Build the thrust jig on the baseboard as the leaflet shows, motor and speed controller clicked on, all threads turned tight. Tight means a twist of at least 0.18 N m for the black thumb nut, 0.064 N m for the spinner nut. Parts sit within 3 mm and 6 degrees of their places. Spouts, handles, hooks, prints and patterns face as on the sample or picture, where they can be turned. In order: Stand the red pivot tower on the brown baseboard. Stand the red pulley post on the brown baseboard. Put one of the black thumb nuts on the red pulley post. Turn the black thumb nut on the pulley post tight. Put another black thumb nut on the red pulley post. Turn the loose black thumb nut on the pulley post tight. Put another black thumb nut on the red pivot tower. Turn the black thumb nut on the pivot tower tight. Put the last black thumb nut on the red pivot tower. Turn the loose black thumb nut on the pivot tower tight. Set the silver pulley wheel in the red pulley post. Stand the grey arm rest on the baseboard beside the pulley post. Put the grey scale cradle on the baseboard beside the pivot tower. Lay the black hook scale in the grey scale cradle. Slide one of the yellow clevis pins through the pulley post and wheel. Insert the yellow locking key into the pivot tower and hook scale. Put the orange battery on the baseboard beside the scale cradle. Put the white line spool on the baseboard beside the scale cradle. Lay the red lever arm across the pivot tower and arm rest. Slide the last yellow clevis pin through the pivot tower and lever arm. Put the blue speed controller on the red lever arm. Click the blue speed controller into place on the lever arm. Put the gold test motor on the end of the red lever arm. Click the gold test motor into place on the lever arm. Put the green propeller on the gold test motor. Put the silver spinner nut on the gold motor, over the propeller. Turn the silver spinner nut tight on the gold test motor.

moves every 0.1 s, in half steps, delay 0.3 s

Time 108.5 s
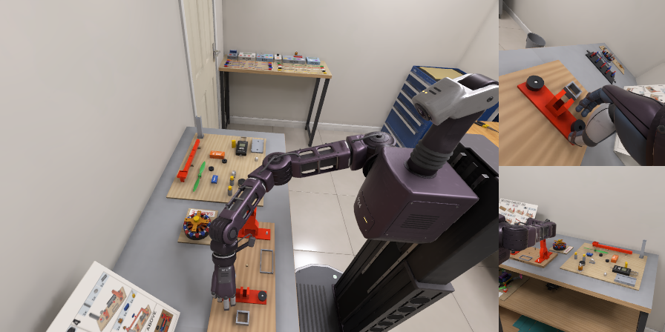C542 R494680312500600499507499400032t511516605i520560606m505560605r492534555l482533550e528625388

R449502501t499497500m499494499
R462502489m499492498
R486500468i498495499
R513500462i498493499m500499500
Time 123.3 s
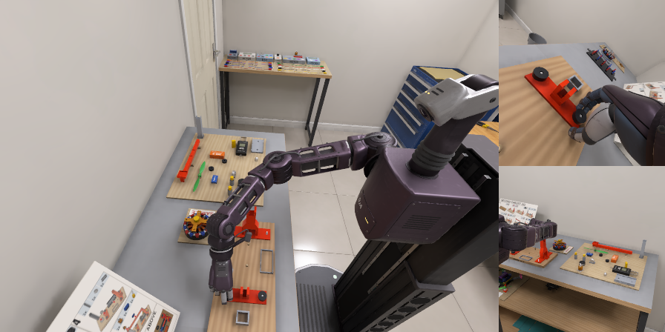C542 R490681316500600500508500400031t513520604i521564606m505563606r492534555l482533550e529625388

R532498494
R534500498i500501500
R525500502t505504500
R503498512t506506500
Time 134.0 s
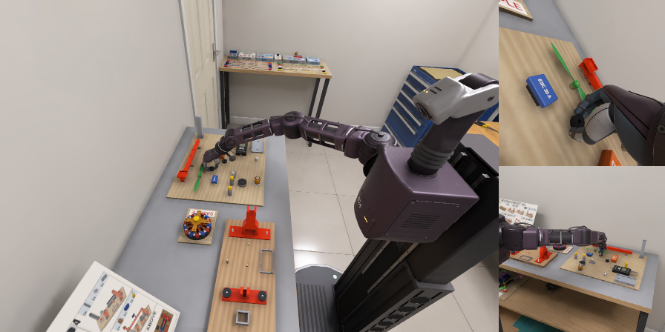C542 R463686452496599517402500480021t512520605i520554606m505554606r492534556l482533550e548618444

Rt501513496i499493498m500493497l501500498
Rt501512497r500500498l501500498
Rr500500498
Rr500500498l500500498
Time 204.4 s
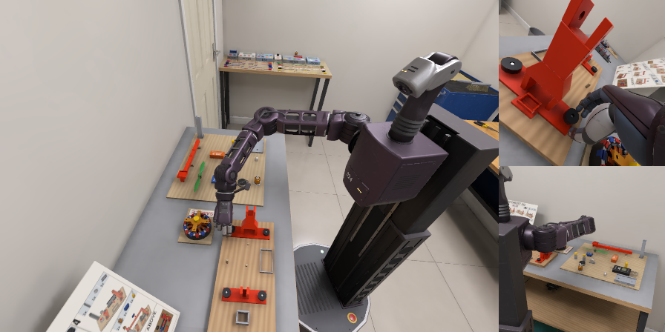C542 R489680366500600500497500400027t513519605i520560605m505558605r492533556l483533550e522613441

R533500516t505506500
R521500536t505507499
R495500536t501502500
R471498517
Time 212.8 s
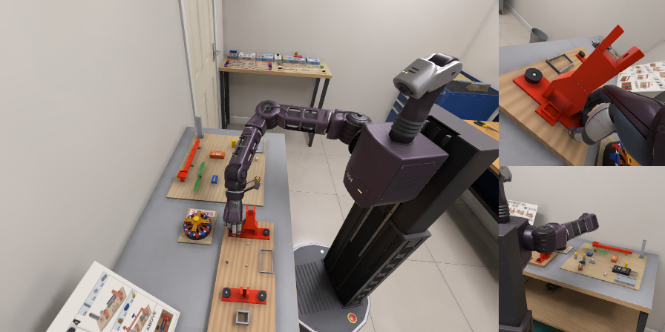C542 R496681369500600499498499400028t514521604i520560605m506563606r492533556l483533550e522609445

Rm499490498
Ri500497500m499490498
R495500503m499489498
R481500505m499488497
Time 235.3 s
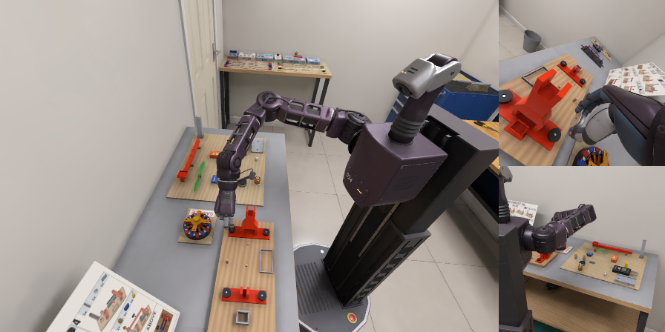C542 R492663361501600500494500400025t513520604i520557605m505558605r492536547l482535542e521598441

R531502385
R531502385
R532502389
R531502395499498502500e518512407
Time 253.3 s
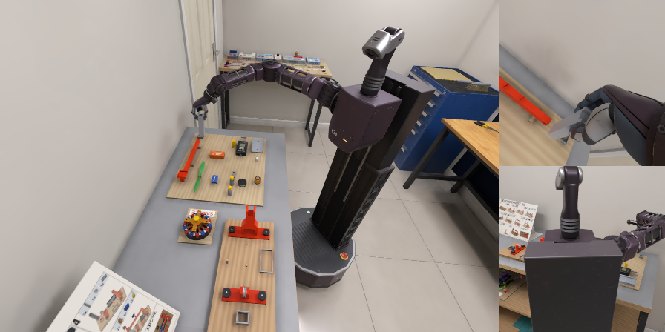C542 R445651506498600499400499506021t513520605i521553605m505554605r492534548l482534544e530597534

R521490429498496500500e488486476
R515492455i498492498r500501500
R509494477
hold
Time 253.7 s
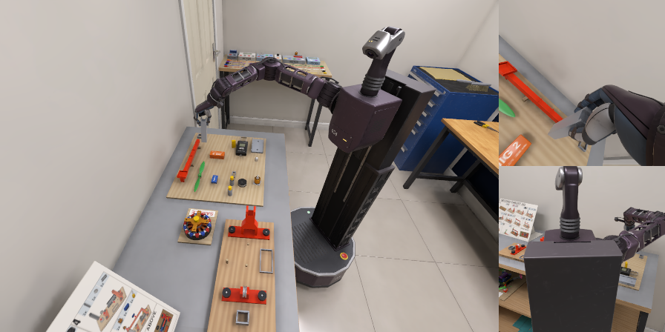C542 R452647487498600498400498501021t513520605i521553605m505554605r492535547l482535543e529595531

hold
hold
hold
B500504499
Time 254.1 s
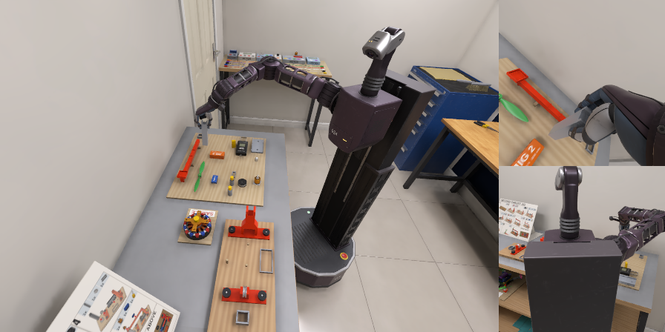C542 R453646481498600497400498500021t513520605i520554606m505554605r492536547l482535543e527593528

B501512497
B502521494
B502528492
B503536490
B503543488
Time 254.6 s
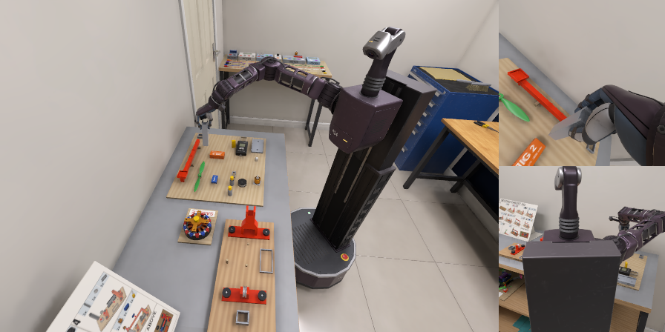C542 R454646480498600497400498501021t513520605i520554606m505554605r492536547l482535543e528593527

B504550485
B505556484
Rt501517496m500494498 B505561483
B505565482
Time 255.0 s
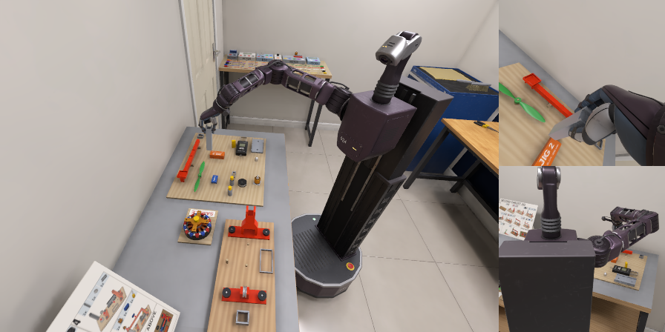C542 R461646470498600497400498504021t513520605i520554606m505554605r492536547l482535543e535593516

B506569480
B507570480
B507572480
B506573480
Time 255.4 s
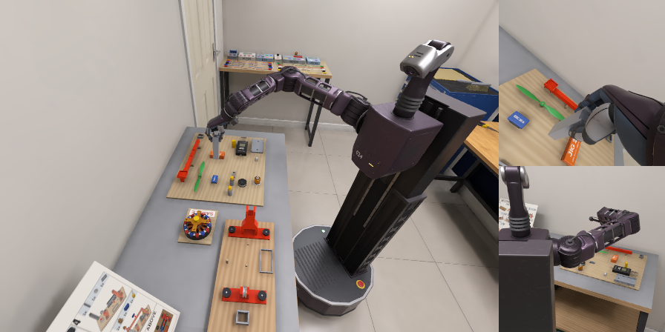C542 R471646454498600498400498509021t513520605i520554606m505554606r492536547l482535543e547593497

B506574479
B506572479
B506568480
B506565481
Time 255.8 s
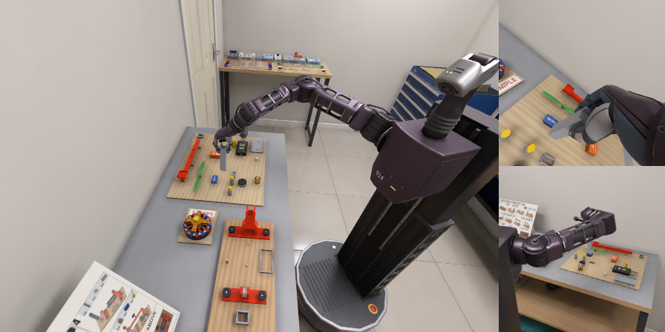C542 R481646434498600498401498515021t513520605i520554606m505554606r492536547l482535543e559593473

Rt500516495 B505562483
B505556485
B504550486
B504543487
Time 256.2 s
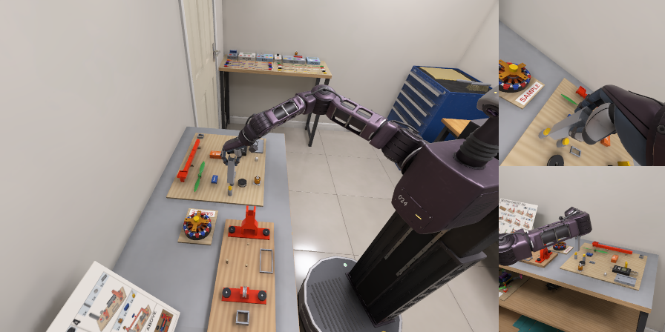C542 R489646416497600498402498521021t513520605i520554606m505554606r492536547l482535543e571593449

B503537489
B502529492
B501520495
B501512497
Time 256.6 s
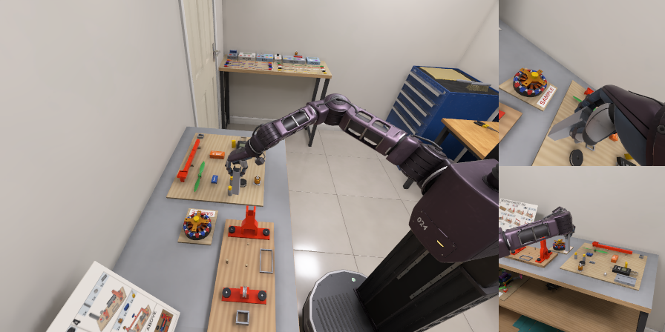C542 R495646402497600498403498524021t511521604i520554606m505555606r492536547l482535543e578593431

Rt502515496m500492497
hold
hold
hold
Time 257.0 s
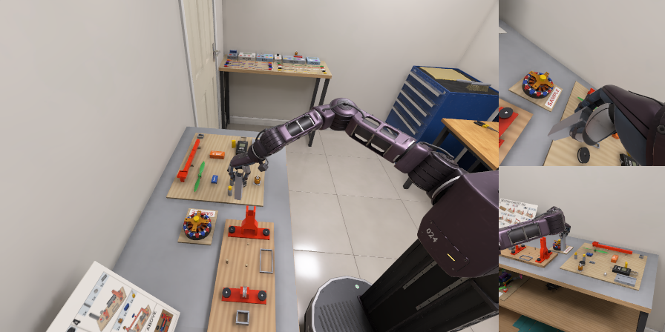C542 R497646396497600498403498526021t511521604i520554606m505555606r492536547l482535543e580593423

hold
hold
hold
hold
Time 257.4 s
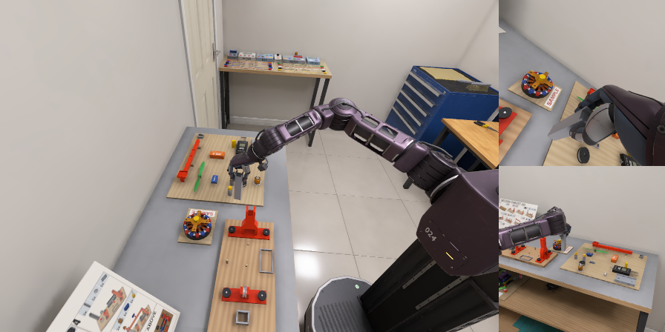C542 R496646397497600498403498526021t512521604i520554606m505555606r492536547l482535543e580593423

R501494471
R499488440500498500500
R497482406500496500500
R497480391498496500500t503516496
R498482385498494500500e462482446
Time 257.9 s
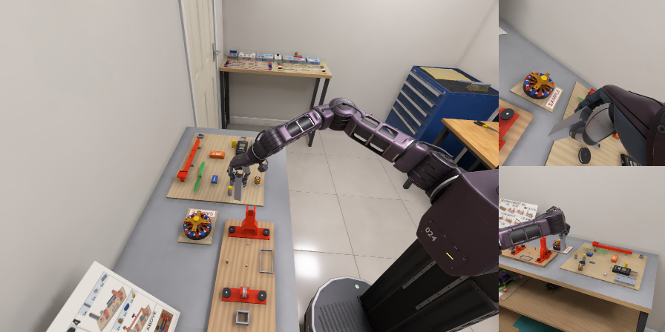C542 R496646394497600498403498526021t512521604i520554606m505555606r492536547l482535543e580593422

R499482383499494502500e462478439
R502482384499494502500e465476437
R503480382499492502500
R508482383499490502500
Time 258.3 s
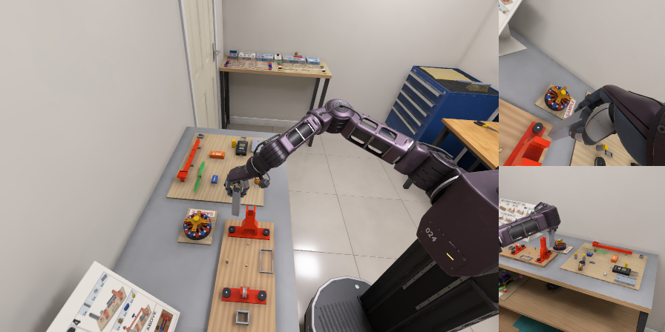C542 R495642373497600497403498522021t513520604i520554606m505554606r492536547l482535543e573590414

R510486384499490502500
R514492383497490503500
R516496385496492501500e478492427
R520500384497492503500
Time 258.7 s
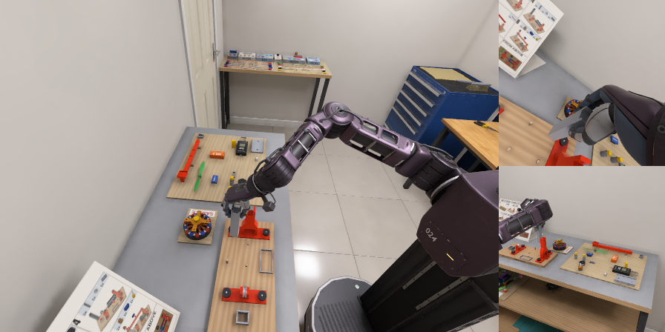C542 R496639350496600496402496517021t513520604i520554606m505554606r492536547l482535543e566586401

R522504383499492502500
R527514384499492502500
R526524388499492502500e488510419
R526538397497494503500
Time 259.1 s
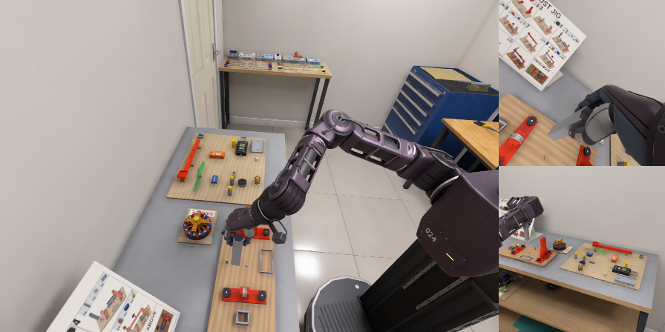C542 R499639327495600494401495512021t513520604i520554606m505554606r492536547l482535543e562585386

R523548410497496505500
R516554440499498502500
R509550471
R502532493t501516496i500492497
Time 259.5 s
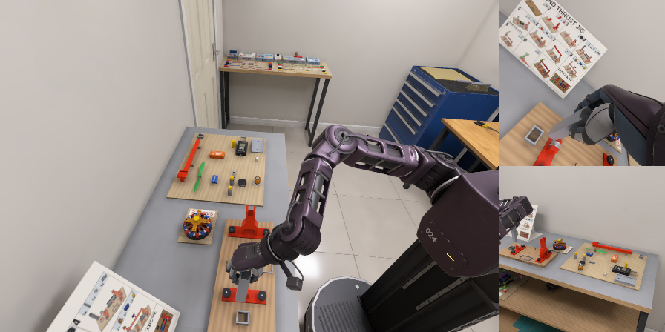C542 R503645306494600493400494507021t513520604i520554606m505554606r492536547l482535543e559587370

hold
R502500500
hold
hold
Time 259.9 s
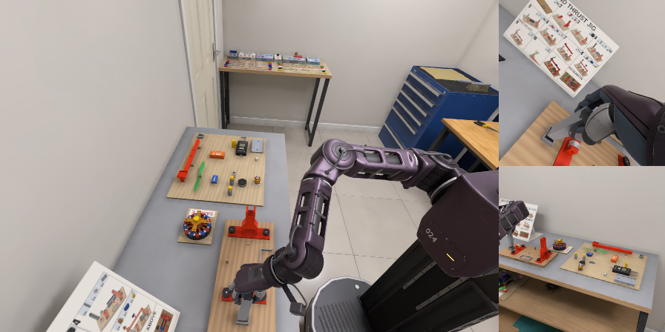C542 R504653301493599492400494506021t513520604i520554606m505554606r492536547l482535543e558594363

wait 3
R503502495504504499500
R502506493506508499500
R502508493504508499500
R503508497502504500500
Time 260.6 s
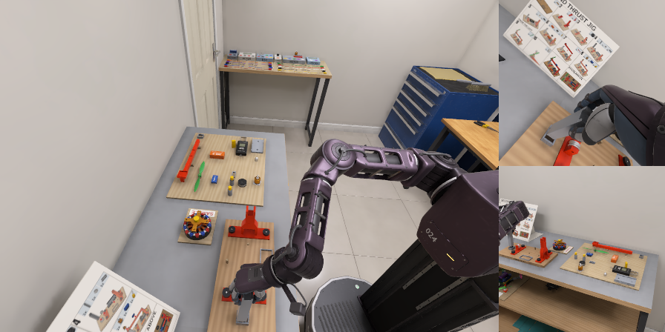C542 R504653301493599492400493506021t513520604i521554605m505554606r492536547l482535543e558594363

R507504502
R509500504
R502498500505500497500
R496500493508500492500
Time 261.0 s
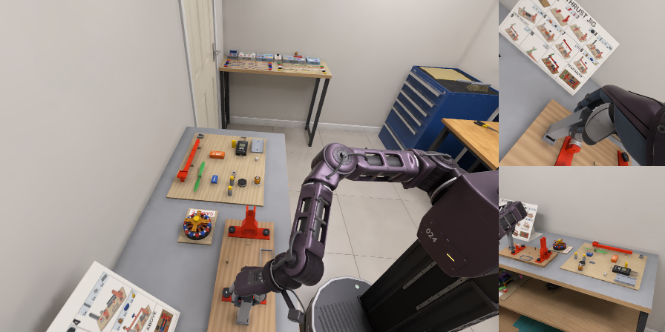C542 R504655300494600495401494510021t513520604i521554605m505554606r492536547l482535543e558595360

R492502485512500489500
R492502485510500491500
R495504489507500494500
R499506494
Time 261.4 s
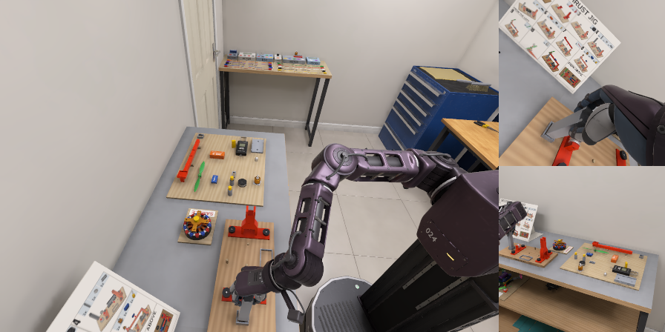C542 R505655300496600498401496510021t513520604i521554605m505554606r492536547l482535543e558595359

hold
hold
R500502500
hold
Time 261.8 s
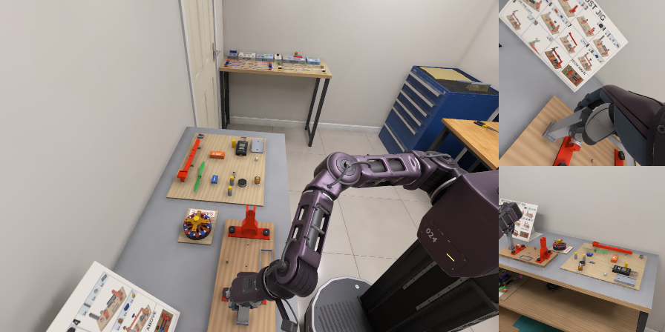C542 R503656298501600503401501510021t513520604i521554605m505554606r492536547l482535543e559597354

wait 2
R502506500t503524492i498489497m499489495
R502512500t504532487i497485495m499485493
R502518500e501502496
R502520500t504533486i497484494m500484493e500502494
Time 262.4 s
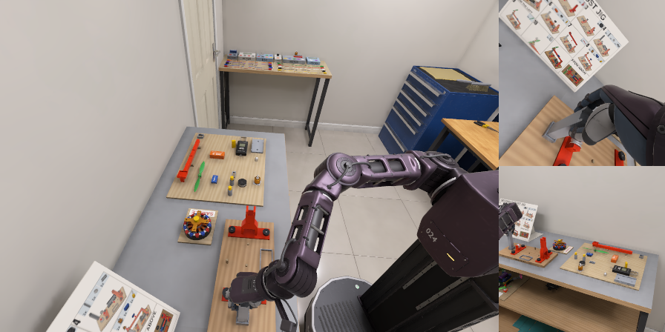C542 R503656298501600503401501510021t513520604i521554605m505554605r492536547l482535543e559597353

R502520500e499508496
R502522500
R502524500
R502524500
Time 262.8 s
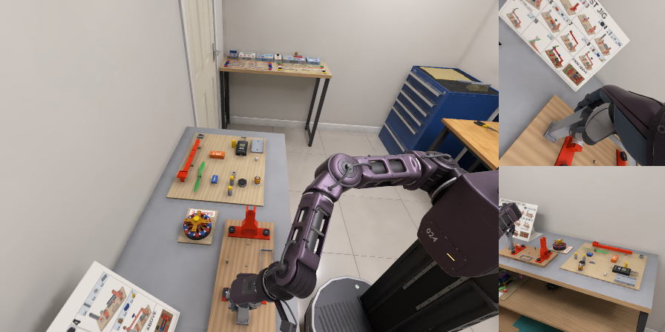C542 R503658298501600503401500510020t513521604i521554605m505554605r492536547l482535543e559597353

R504522499
R503522497
R503516497
R503508497i496483494
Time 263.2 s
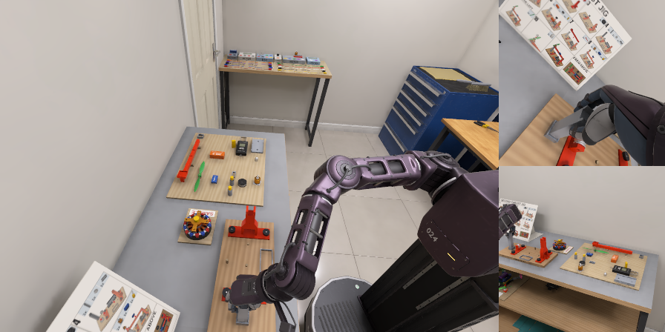C542 R503660298500600502401500510020t513522604i522554605m506554605r492536547l482535543e558599353

R503502497
R503498497
R503498497
hold
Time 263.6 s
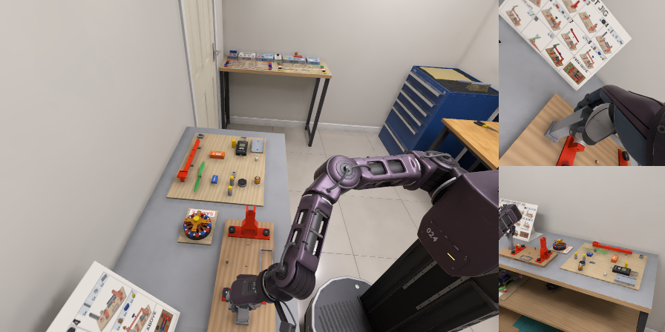C542 R503660298500600503401500510020t513522604i521554605m506554605r492536547l482535543e558599353

hold
Rt501517495i498491497m499491496
Rt500499500i500499500m500499500
Rt500498500i500502500m500502500
Rt500496500i500504500m500504500
Rt500494500i500509500m500509500r500500501l500500501
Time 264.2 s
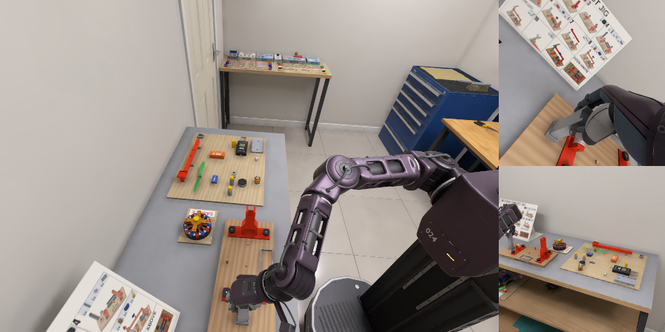C542 R503660298501600503401501510020t513521604i521554606m506555606r492536547l482535543e558598353

Ri499508499m500507499r500498503l501498502
Rt500498500i499505499m499504499r500499505l500498505
Rt500501500i499501500r500499503l500499503
Rm499499500r500500502l500500502
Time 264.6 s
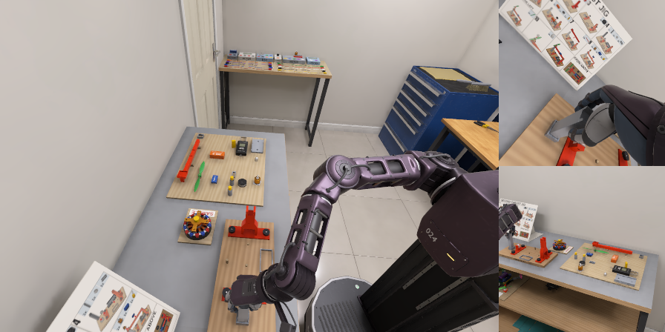C542 R503660298501600503401501510030t512517604i521559606m506559606r492536547l482535543e558598353

Ri500499500r500500502l500500501
Rt500501500
Rr500500502l500500501
Rr500500502l501500501
R502496500l501500501
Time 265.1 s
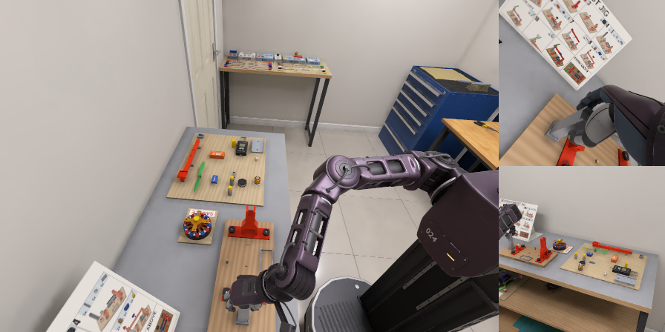C542 R503660298501600503401501510034t512516604i520563605m505562605r492534553l482533548e558598353

R502478500l500500501
R502460500r500500501l500500501
R504444499l500500501
R504442499
R502446500
R502454500e506470500
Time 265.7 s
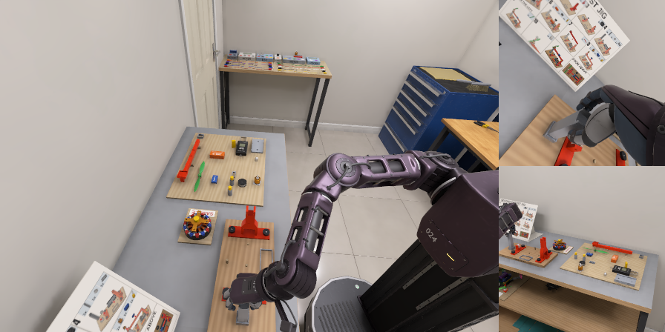C542 R503656298501600503401501510034t512516604i520562605m505562605r492534555l482533549e559597353

R502472500
hold
R501498498
hold
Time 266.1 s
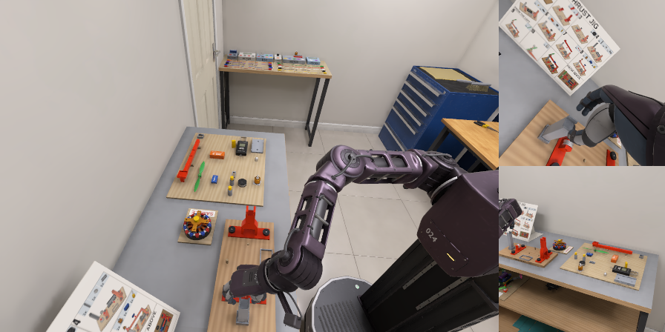C542 R503646298501600503401501510034t512516604i520562605m505562605r492534556l482533550e559591354

hold
R504498499 B501496497
B503486488
B506472476
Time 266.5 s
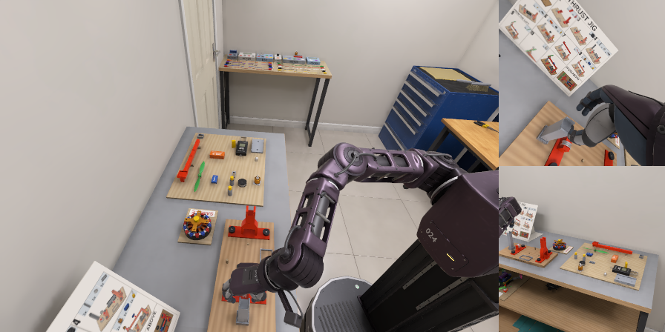C542 R503645298501600503401501510034t512516604i520562605m505562605r492534556l482533550e560590354

B508459464
B510449456
B511443451
B511444452
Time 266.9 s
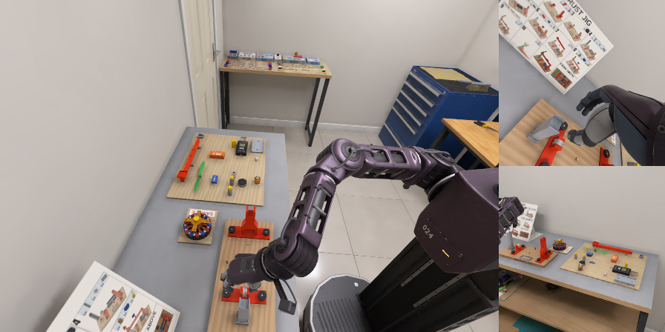C542 R500644307501600503401500514034t512516604i520562605m505562605r492534556l482533550e558590362

B510449456
B508457463
B506470473
B503485487
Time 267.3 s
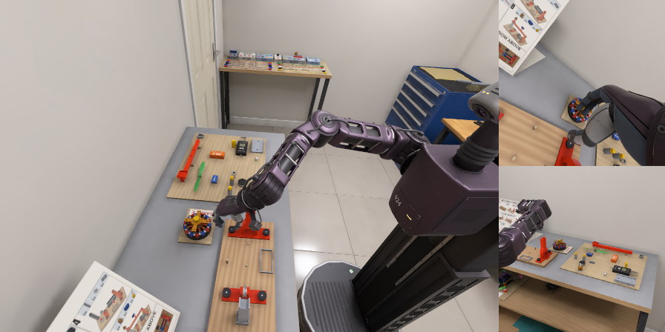C542 R490645352501600502404501527034t512516604i520562605m505562605r492534556l482533550e555590397

hold
hold
hold
hold
